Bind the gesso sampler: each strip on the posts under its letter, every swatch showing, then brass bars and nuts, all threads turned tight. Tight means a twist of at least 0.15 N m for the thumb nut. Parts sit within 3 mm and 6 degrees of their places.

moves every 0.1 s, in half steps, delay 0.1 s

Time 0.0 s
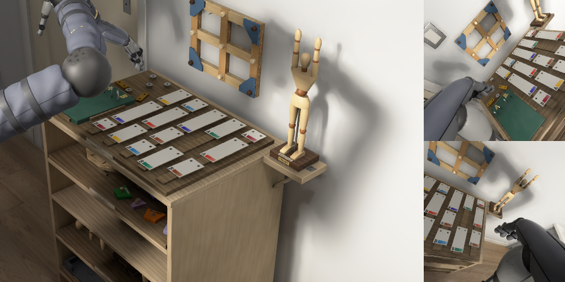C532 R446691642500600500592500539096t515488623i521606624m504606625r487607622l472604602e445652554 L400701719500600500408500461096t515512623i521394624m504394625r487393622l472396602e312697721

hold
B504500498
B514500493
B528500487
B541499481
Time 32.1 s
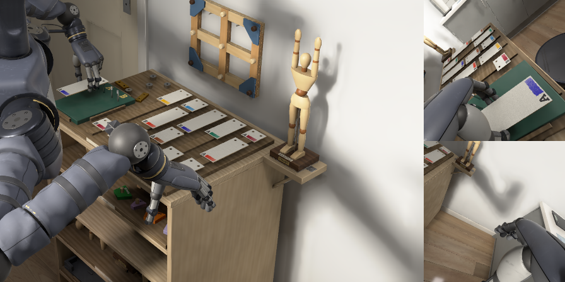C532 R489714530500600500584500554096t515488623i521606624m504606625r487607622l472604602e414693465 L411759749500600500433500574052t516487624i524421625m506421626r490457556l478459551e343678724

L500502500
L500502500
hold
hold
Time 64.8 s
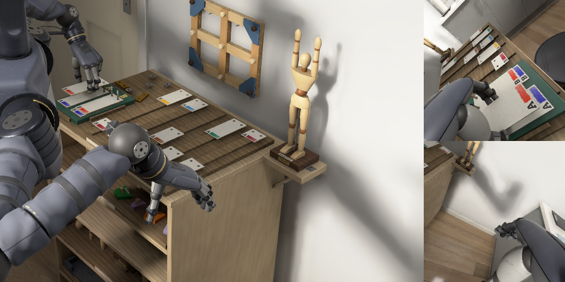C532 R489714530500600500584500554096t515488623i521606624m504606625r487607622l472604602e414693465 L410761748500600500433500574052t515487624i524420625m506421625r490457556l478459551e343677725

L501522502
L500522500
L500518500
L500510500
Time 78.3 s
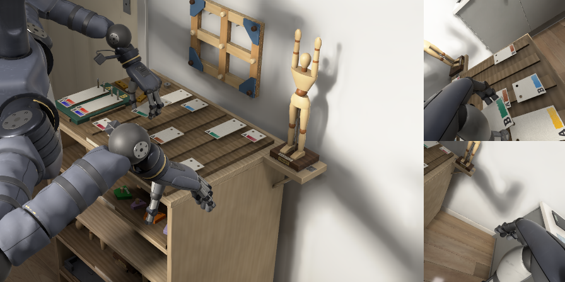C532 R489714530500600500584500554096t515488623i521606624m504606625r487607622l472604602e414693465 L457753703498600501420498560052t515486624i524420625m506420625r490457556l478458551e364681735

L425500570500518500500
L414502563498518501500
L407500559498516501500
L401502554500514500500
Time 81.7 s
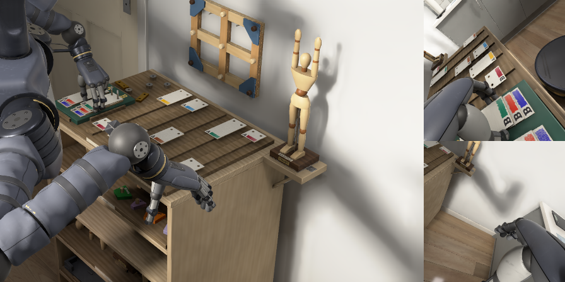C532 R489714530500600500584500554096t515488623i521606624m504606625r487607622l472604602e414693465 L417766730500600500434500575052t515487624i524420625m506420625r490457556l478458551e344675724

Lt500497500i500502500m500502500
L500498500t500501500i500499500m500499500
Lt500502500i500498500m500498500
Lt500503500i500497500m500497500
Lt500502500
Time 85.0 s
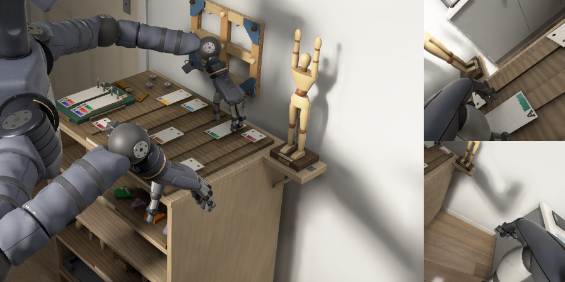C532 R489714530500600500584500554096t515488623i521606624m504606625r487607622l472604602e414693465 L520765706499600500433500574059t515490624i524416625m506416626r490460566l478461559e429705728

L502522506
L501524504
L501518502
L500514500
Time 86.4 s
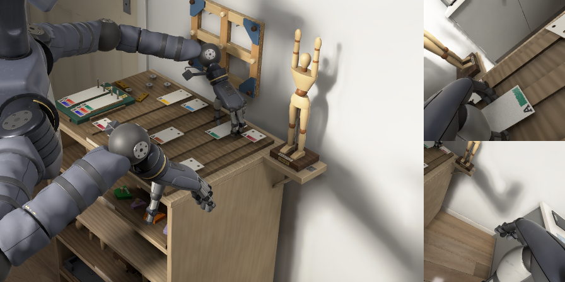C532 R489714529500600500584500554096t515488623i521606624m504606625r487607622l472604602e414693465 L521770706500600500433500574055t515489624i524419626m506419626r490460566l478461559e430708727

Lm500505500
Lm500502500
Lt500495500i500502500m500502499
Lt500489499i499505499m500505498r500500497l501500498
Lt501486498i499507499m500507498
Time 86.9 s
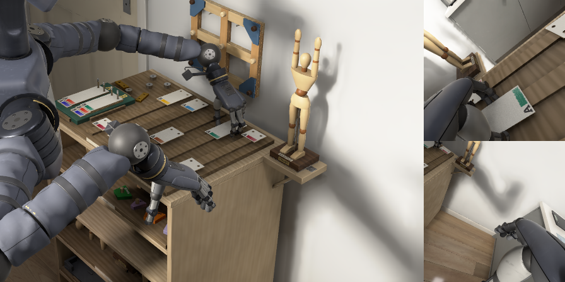C532 R489714530500600500584500554096t515488623i521606624m504606625r487607622l472604602e414693465 L521771706500600500433500574053t515488624i524420625m506420625r490460565l478461559e430708727

Lt501487499r500500497l501500497
Lt501487499i500507500m500508499r500500497
Lr500500497l501500498
Lr500500497l500500498
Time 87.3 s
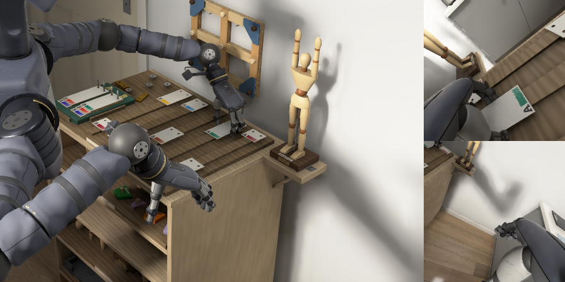C532 R489714530500600500584500554096t515488623i521606624m504606625r487607622l472604602e414693465 L521771707500600500433500574052t515487624i524421625m506421625r490460561l479461556e430708727

L500500500
L500494500m500507499r500499497l500500498
L500486500
L500468500r500499498l500499498
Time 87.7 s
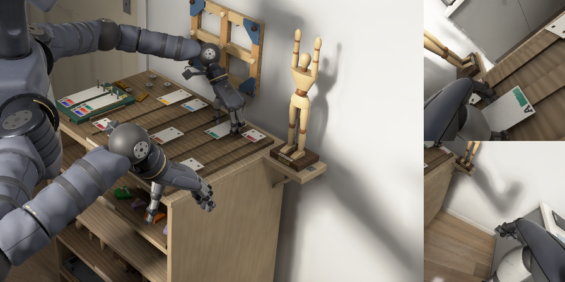C532 R489714530500600500584500554096t515488623i521606624m504606625r487607622l472604602e414693465 L521769707500600500433500574052t515488624i524421626m506421625r490460558l479460553e430707727

L494452502
L474436512
L450430521r499499499l500499499
L424448531
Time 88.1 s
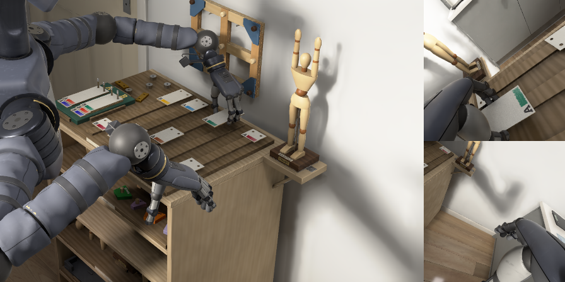C532 R489714529500600500584500554096t515488623i521606624m504606625r487607622l472604602e414693465 L515757709500600500433500574052t515488624i524421626m506421625r490459557l478459552e423702732

L406474536e406474536
L401492538r500498499e407478530
L401498539e404480522
L401500539e405476516
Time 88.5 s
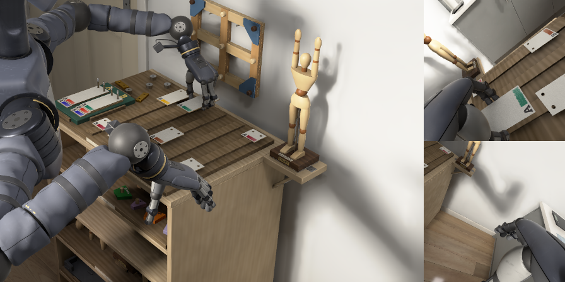C532 R489714530500600500584500554096t515488623i521606624m504606625r487607622l472604602e414693465 L494753717500600500433500574052t515488624i524421626m506421625r490457556l478459551e402697738

L401500539
L401502538
L401502538
L401500539
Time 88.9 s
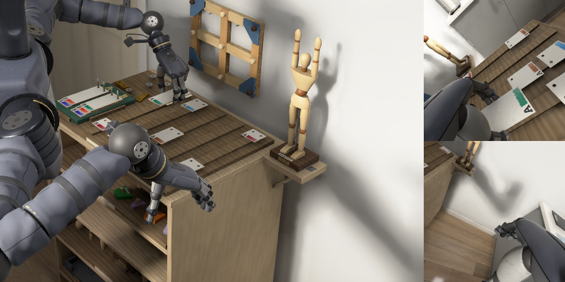C532 R489714530500600500584500554096t515488623i521606624m504606625r487607622l472604602e414693465 L470753727500600500433500574052t515488624i524421626m506421625r490457556l478459551e382690739

L401500539
L401500539
L399500540
L399500538
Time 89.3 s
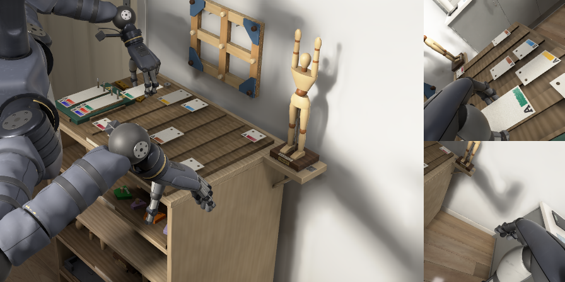C532 R489714530500600500584500554096t515488623i521606624m504606625r487607622l472604602e414693465 L450753735500600500433500574052t515488624i524421626m506421625r490457556l478459551e364682735

L401502538
L401502539
L401502539e445482470
L403502539
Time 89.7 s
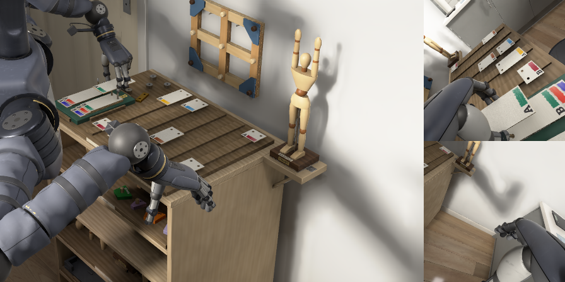C532 R489714530500600500584500554096t515488623i521606624m504606625r487607622l472604602e414693465 L428754743500600500433500574052t515488624i524421626m506421625r490457556l478459551e351676729

L409506537
L429516527
L453520518
L478514509
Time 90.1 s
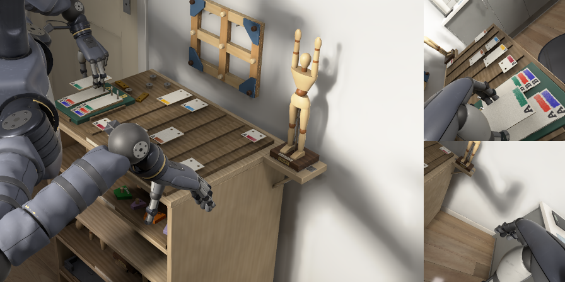C532 R489714530500600500584500554096t515488623i521606624m504606625r487607622l472604602e414693465 L413757749500600500433500574052t515488624i524421626m506421625r490457556l478459551e345674725

hold
hold
hold
hold
L500506500
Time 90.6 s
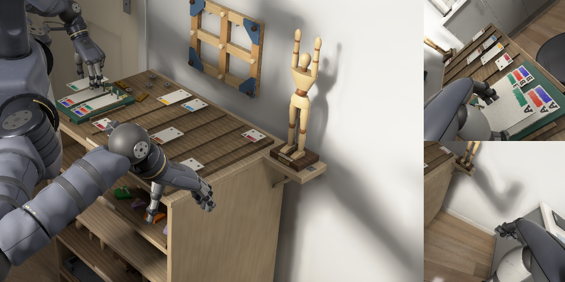C532 R489714530500600500584500554096t515488623i521606624m504606625r487607622l472604602e414693465 L412757750500600500433500574052t515488624i524421626m506421625r490457556l478459551e345674725

L500510500
L501508502
L501504502
L500504500
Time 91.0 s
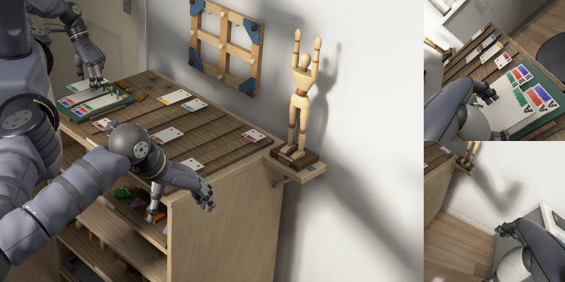C532 R489714530500600500584500554096t515488623i521606624m504606625r487607622l472604602e414693465 L412759750500600500433500574052t515488624i524421626m506421625r490457556l478459551e346675726

hold
L500504500
L500504500
hold
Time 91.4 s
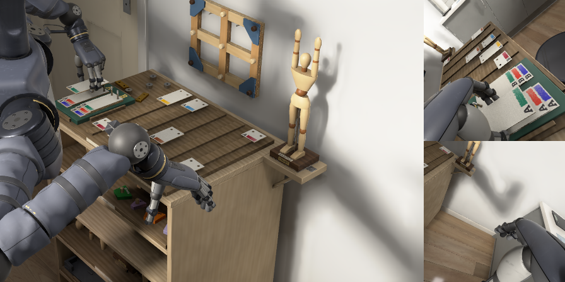C532 R489714530500600500584500554096t515488623i521606624m504606625r487607622l472604602e414693465 L412760750500600500433500574052t515488624i524421626m506421625r490457556l478459551e346675726

hold
L500508500
L500518500
L500522500
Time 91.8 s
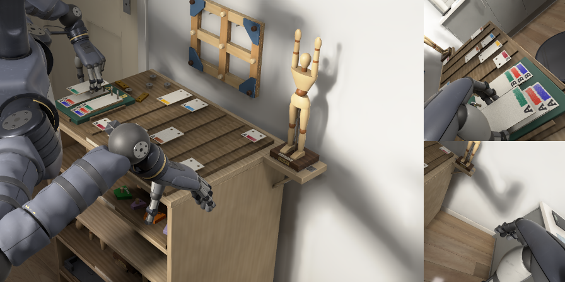C532 R489714530500600500584500554096t515488623i521606624m504606625r487607622l472604602e414693465 L412762750500600500433500574052t515488624i524421626m506421625r490457556l478459551e347676726

L500522500
L499522498
L499518498
L500510500
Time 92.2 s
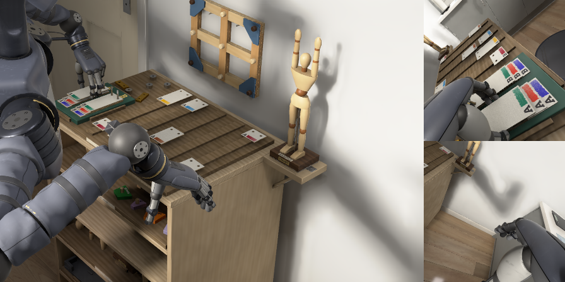C532 R489714530500600500584500554096t515488623i521606624m504606625r487607622l472604602e414693465 L412766750500600500433500574052t515488624i524421626m506421625r490457556l478459551e348677727

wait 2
Lt500493500i500503500m500503500
L500500500t501500500i500501500m500501500
Lt500501500i500498500m500498500
L500500500t500502500i500497500m500497500
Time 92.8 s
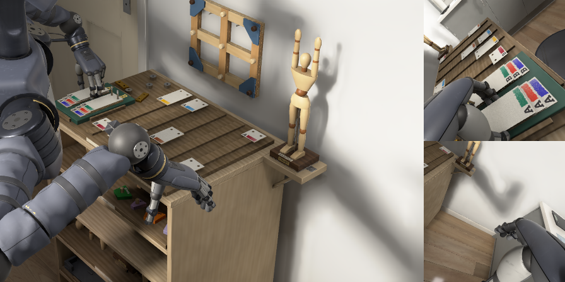C532 R489714530500600500584500554096t515488623i521606624m504606625r487607622l472604602e414693465 L412767750500600500433500574054t516490625i524421626m507421625r490457556l478459551e348677728

Lt500502500i500496500m500496500
Lt500502500
L500496500t500501500m500497500
L500478500
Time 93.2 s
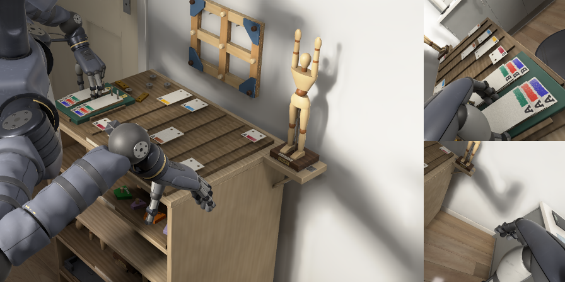C532 R489714530500600500584500554096t515488623i521606624m504606625r487607622l472604602e414693465 L412766750500600500433500574060t515492625i524417626m507417625r490457556l478459551e348677727

L501456498i500499500r500501502l500501501
L513442480t500499500r500503503l500501504
L526438459r500501505l500501503
L542460438r500501503l501501505
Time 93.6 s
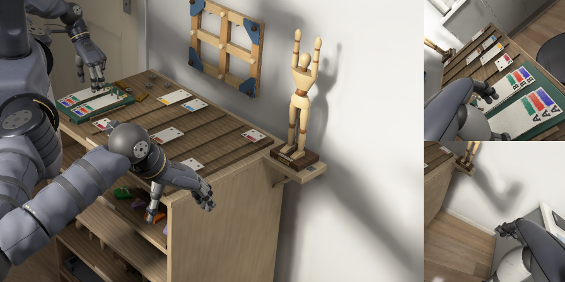C532 R489714530500600500584500554096t515488623i521606624m504606625r487607622l472604602e414693465 L415755745500600500433500574060t515491625i524416626m507416625r490459559l478460554e344673724

L554486422r500500502l501501504
L560502414r500500502l501501504
L561506411r500500502l500500502
L560508412r500500502
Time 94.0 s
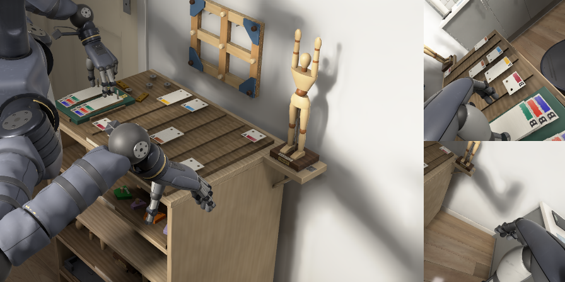C532 R489714530500600500584500554096t515488623i521606624m504606625r487607622l472604602e414693465 L429754725499600500433499574060t515491625i524416626m507416625r490459563l478461559e346672726

L560508412r500500502l500500501
L560508412r500500502
L558510412r500500502
L555520417
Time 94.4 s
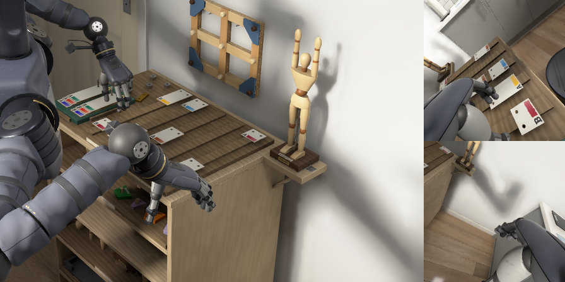C532 R489714530500600500584500554096t515488623i521606624m504606625r487607622l472604602e414693465 L440756708499600500433499574060t515491625i524416626m507416625r490459565l478461560e355674731

L551532425
L535540448
L517540474
L504526493
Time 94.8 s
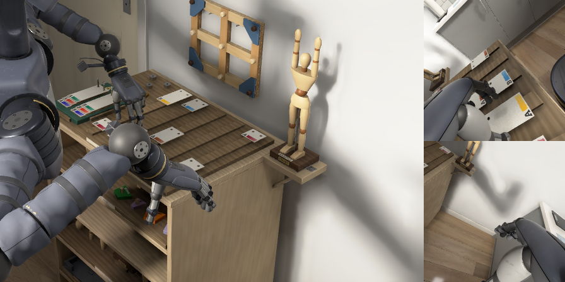C532 R489714530500600500584500554096t515488623i521606624m504606625r487607622l472604602e414693465 L448764696499600500433500574060t515491625i524416626m507416625r490459566l478461560e366681736

L499510498499500498500
hold
hold
L501510502m500499500
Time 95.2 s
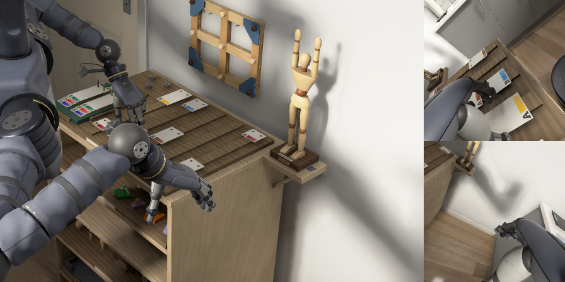C532 R489714530500600500584500554096t515488623i521606624m504606625r487607622l472604602e414693465 L448765696500600500433500574060t515491625i524416626m507416625r490459566l478461560e366681736

L502520501
L502522501
L500520500
L500514500
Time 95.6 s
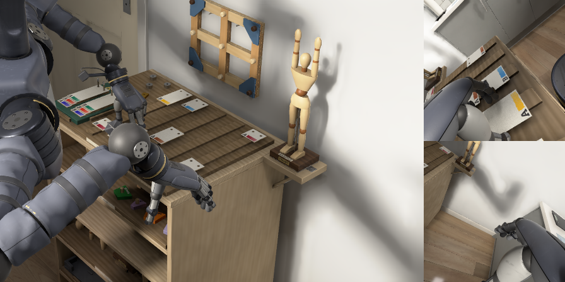C532 R489714530500600500584500554096t515488623i521606624m504606625r487607622l472604602e414693465 L448769696500600500433500574060t515491625i524416626m507415625r490459566l478461560e368683737

L500508500
hold
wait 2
Lt500495500i499504500m500505500
hold
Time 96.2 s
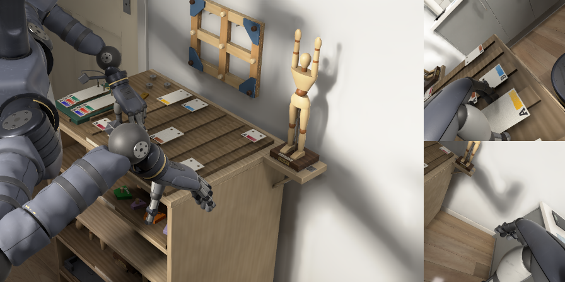C532 R489714530500600500584500554096t515488623i521606624m504606625r487607622l472604602e414693465 L448771696500600500433500574060t515491625i524416626m507415625r490459566l478461560e369683737

Li500505500m500505500
Lt500501500i500500499m500502500
Lt500496500i500502500
Lt500490499i499504500m500504499r500500498l501500497
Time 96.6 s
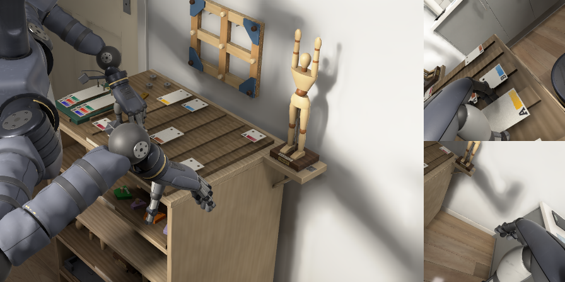C532 R489714530500600500584500554096t515488623i521606624m504606625r487607622l472604602e414693465 L448771696500600500433500574054t515489625i524419625m507420625r490459566l478461560e369683737

Lt500486499i499506500m499505499r500500497
Lr500500497
Lt501486498i500508499m500507499r500500497l501499497
Lr500500497
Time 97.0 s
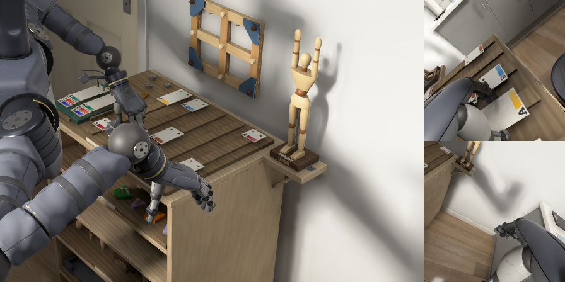C532 R489714530500600500584500554096t515488623i521606624m504606625r487607622l472604602e414693465 L448771696500600500433500574052t515486625i523420626m506420625r490459562l479461556e369683737

Ll500500498
Lr500500497l500500498
hold
L500498500r500499497l500499498
L500490500
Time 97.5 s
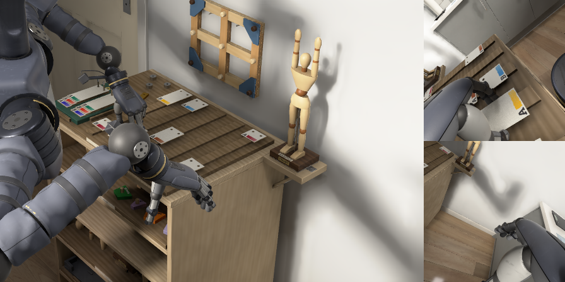C532 R489714530500600500584500554096t515488623i521606624m504606625r487607622l472604602e414693465 L448771696500600500433500574052t515487624i524420625m507420625r490459558l479460553e369683737

L500478500
L498464501r499499499l500499499
L493448510
L481434528
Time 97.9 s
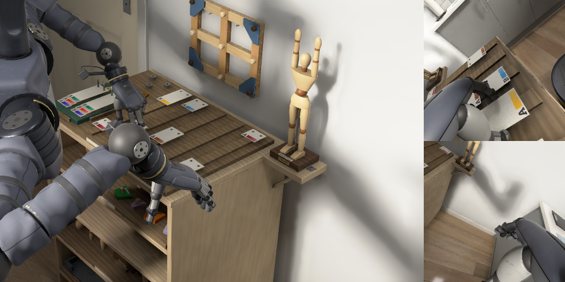C532 R489714530500600500584500554096t515488623i521606624m504606625r487607622l472604602e414693465 L448765696500600500433500574052t515487624i524420625m507420625r490458557l478459551e365680736

L467440551
L456460569
L449480582
L446494587e457488475
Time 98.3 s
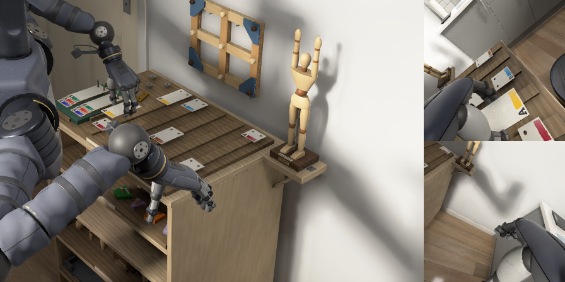C532 R489714530500600500584500554096t515488623i521606624m504606625r487607622l472604602e414693465 L439753711501600500433500574052t515487624i524420625m507420625r490458556l478458551e353673730

L446502587e463500480
L446502587e475498485
L444502587e482498489
L444502587
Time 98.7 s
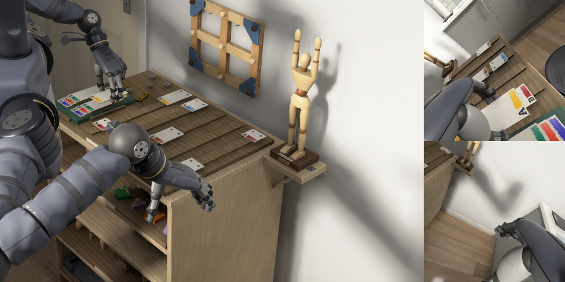C532 R489714530500600500584500554096t515488623i521606624m504606625r487607622l472604602e414693465 L428753728501600500433501574052t515487624i524420625m507420625r490458556l478458551e346672726

L448502584
L449506582
L456512569
L469520551
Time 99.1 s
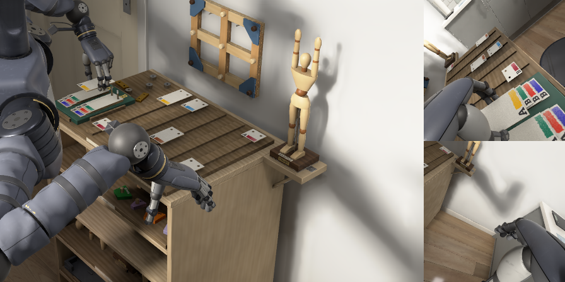C532 R489714530500600500584500554096t515488623i521606624m504606625r487607622l472604602e413693465 L417754746501600499433501574052t515487624i524420625m507420625r490458556l478458551e346674726

L483518528
L495508510
hold
hold
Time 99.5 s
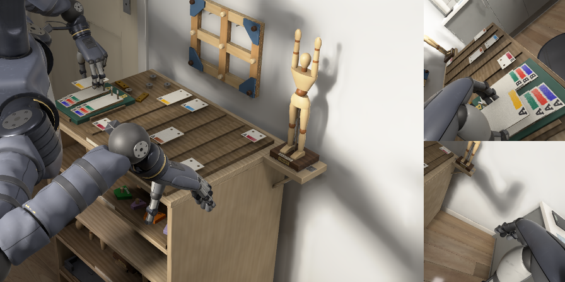C532 R489714530500600500584500554096t515488623i521606624m504606625r487607622l472604602e413693465 L414757751500600500433501574052t515487624i524420625m507420625r490458556l478458551e347675726

L498504501
L499508502501498502500
L499506502t502486498r500499499
L500504500
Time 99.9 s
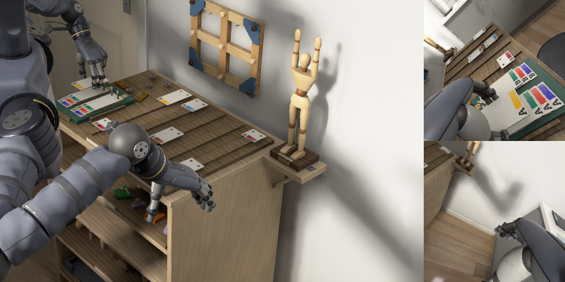C532 R489714530500600500584500554096t515488623i521606624m504606625r487607622l472604602e413693465 L413758752499600500432500574052t515487624i524420625m507420625r490458556l478458551e347675727

L499504498
L499504498
L500502500
L500502500
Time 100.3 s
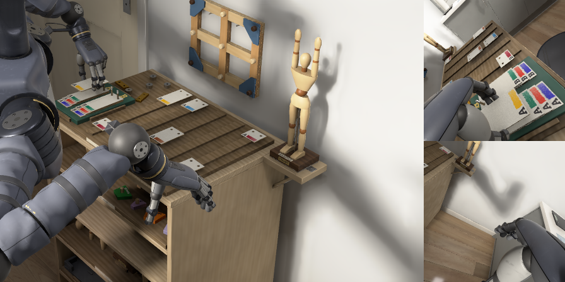C532 R489714530500600500584500554096t515488623i521606624m504606625r487607622l472604602e414693465 L413759751499600500432500574052t516487624i524420625m507420625r490457556l478458551e347675727

L500502500
hold
hold
L500514500
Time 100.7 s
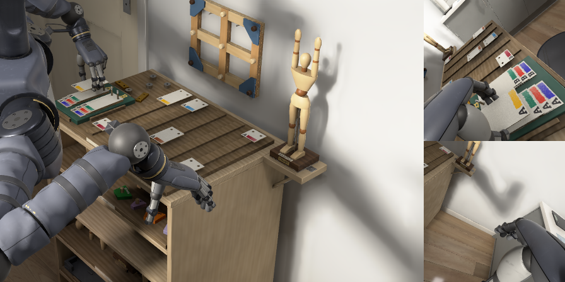C532 R489714530500600500584500554096t515488623i521606624m504606625r487607622l472604602e414693465 L413759751499600500432500574052t516487624i524420625m507420625r490457556l478458551e347675727

L500526500
L500530500
L500528500
L500518500
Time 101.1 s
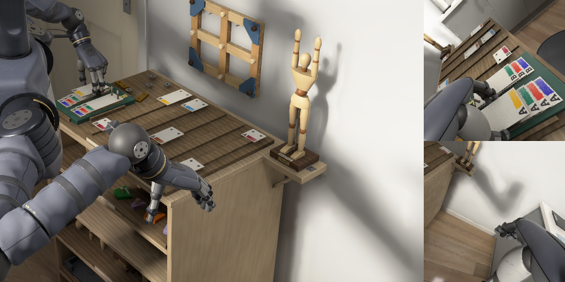C532 R489714530500600500584500554096t515488623i521606624m504606625r487607622l472604602e414693465 L413765751499600500432500574052t516487624i524420625m507420625r490457556l478458551e349677728

hold
hold
L502500499t500490499i499505499m500505499
L502498499t500497500i500502500m500502500
Lt500501500i500499500m500499500
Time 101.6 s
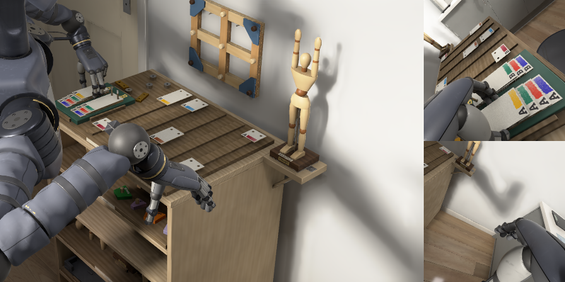C532 R489714530500600500584500554096t515488623i521606624m504606625r487607622l472604602e413693465 L413766751499600500432500574052t516487624i524420625m507420625r490457556l478458551e350677728

Lt500502500i500498500m500498500
Lt500503500i500497500m500496500
Li500497500m500497500
L500498500t500501500i500498500r500501502l500501501
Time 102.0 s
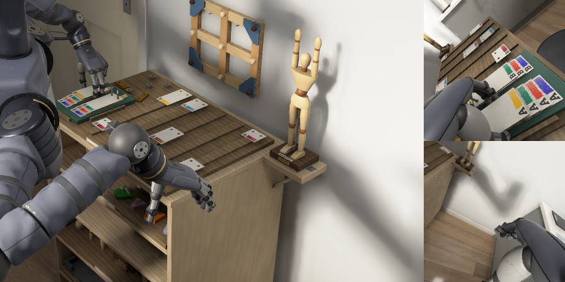C532 R489714530500600500584500554096t515488623i521606624m504606625r487607622l472604602e413693465 L413766751499600500432500574059t516490624i524417625m507417625r490457556l478458551e350677728

L500480500r500501504
L502458499t499500500l501502505
L523444500r500501506l501501504
L551440502r500500504
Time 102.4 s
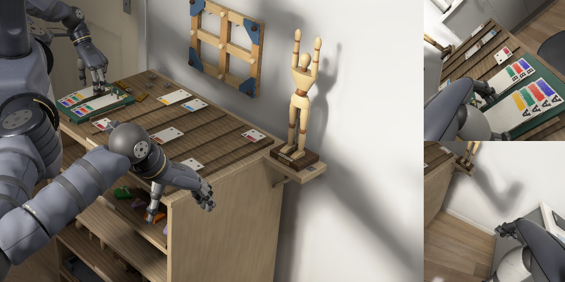C532 R489714530500600500584500554096t515488623i521606624m504606625r487607622l472604602e414693465 L415758751500600500432500574060t515491624i524416625m507416625r490459561l478461555e348675727

L580460504r500499503l500500502
L600488506r500500502
L608504506l500500502
L607508504
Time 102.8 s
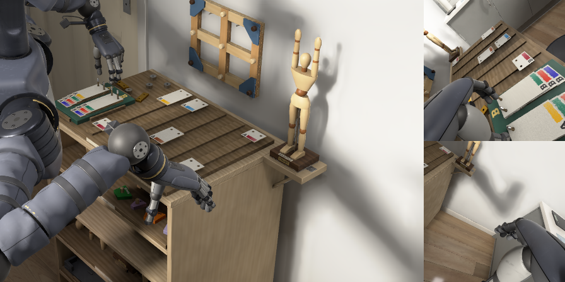C532 R489714530500600500584500554096t515488623i521606624m504606625r487607622l472604602e413693465 L432753752499600500433500574060t515491624i524416625m507416625r490459564l478461557e359680734

L607508504r500501501l501500502
L607506504
L607508504501500498500r500501501
L607510504
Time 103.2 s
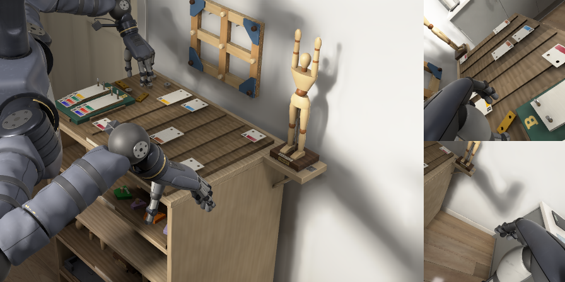C532 R489714530500600500584500554096t515488623i521606624m504606625r487607622l472604602e413693465 L456755753499600500433500574060t515491624i524416625m507416625r490460565l479461559e378689739

L604520505
L595530503
L565540502
L534542501
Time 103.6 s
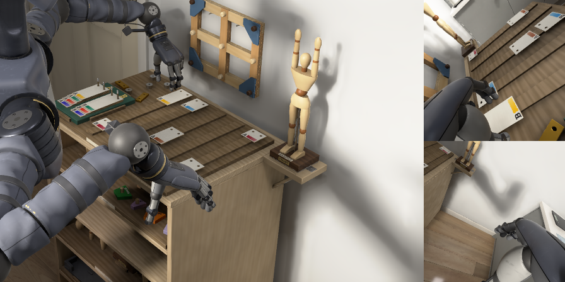C532 R489714530500600500584500554096t515488623i521606624m504606625r487607622l472604602e413693465 L478760754500600499433500574060t515491624i524416625m507416625r490460566l479461559e397697739

L511528501
L501510502
hold
hold
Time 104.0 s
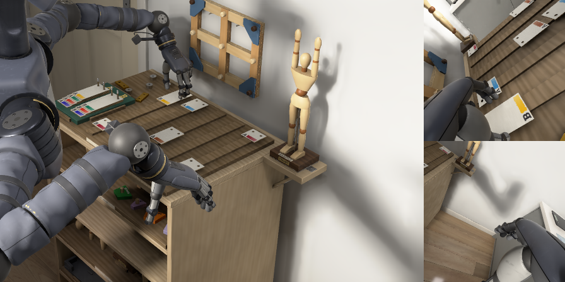C532 R489714530500600500584500554096t515488623i521606624m504606625r487607622l472604602e413693465 L480765754500600500432500574060t515491624i524416625m507416625r490460566l479461559e399699738

L500510500i500499500m499499500
L501520502500502500500
L501524502m500499500
L500522500
